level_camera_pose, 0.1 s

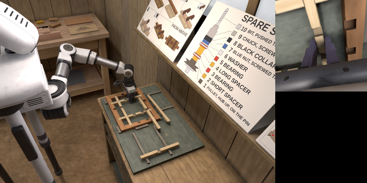R -58 943 1088, 0 100 0, -39 0 92, 17. Base. Camera 1770, 0 63 78, 100 0 0
R486736522500600500461500592017 B500500500

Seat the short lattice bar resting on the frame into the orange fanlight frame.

R486736522500600500461500592027
